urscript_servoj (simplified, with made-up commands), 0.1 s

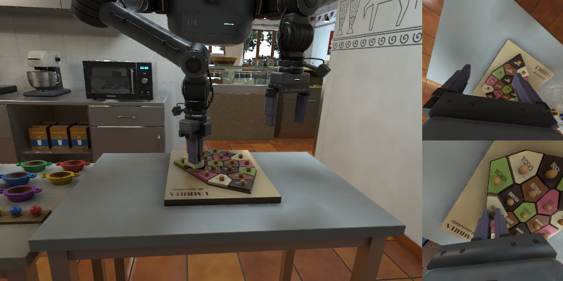R joints 77 18 -115 100 -64 -17 121, 369 -67 68, 0 0 -100, -77 64 0, 14. L joints 96 34 -112 107 -71 -1 4, 444 170 205, 0 0 -100, 37 -93 0, 94. Torso joints 667. Base. Camera 1106 -99 349, -95 10 -29, 10 99 3
right: servoj([1.3392, 0.3074, -2.0011, 1.7435, -1.1121, -0.3022, 2.1039])
right: rq_move(218)
left: servoj([1.6714, 0.6008, -1.9605, 1.8757, -1.2327, -0.0166, 0.0628])
left: rq_move(1)
set_torso([0.667])
set_base([0.000, 0.000, 0.0000])

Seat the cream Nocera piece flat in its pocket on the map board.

right: servoj([1.3346, 0.3059, -2.0029, 1.7378, -1.1082, -0.3045, 2.0997])
right: rq_move(228)
